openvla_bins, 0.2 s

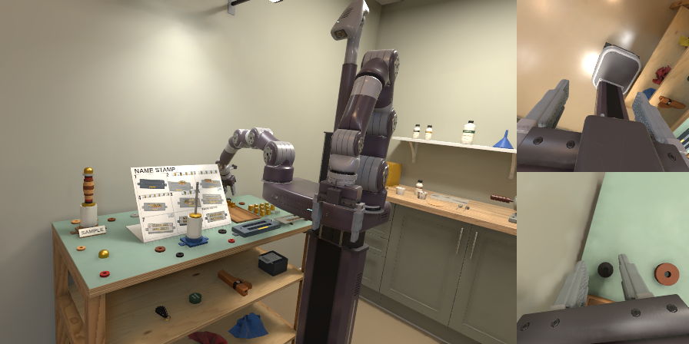R -175 121 1780, 12 78 62, 92 15 -37, 45. L 195 149 748, -9 98 18, -80 -18 57, 94. Base. Camera 1363, 10 -98 -18

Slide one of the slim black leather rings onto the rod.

127 129 128 129 128 127 121 128 129 128 128 128 128 255 128 128 128
